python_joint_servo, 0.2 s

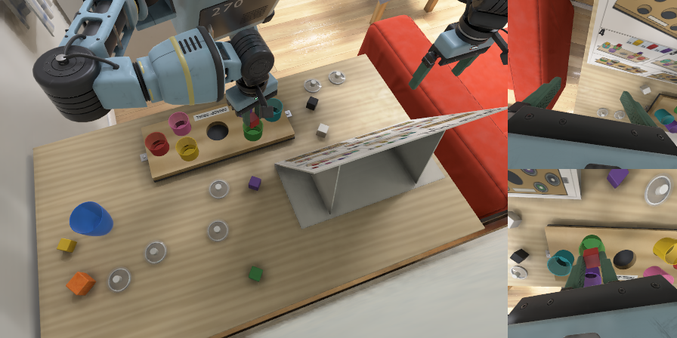R joints 128 38 -98 124 -87 84 -100, 401 -132 107, -1 0 -100, 11 -99 0, 26. L joints 122 45 -78 89 -88 103 -144, 561 276 193, 0 -1 -100, -15 -99 1, 110. Torso joints 363. Base. Camera 784 -329 732, -37 19 -91, 48 88 -1
right.servo_j([2.232, 0.664, -1.716, 2.173, -1.513, 1.462, -1.751])
right.gripper.move(0.026)
left.servo_j([2.131, 0.784, -1.359, 1.556, -1.543, 1.803, -2.514])
left.gripper.move(0.110)
torso.move(0.363)
base.move(0.000, 0.000, 0.000)

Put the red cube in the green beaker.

right.servo_j([2.228, 0.664, -1.718, 2.171, -1.518, 1.460, -1.751])
right.gripper.move(0.000)
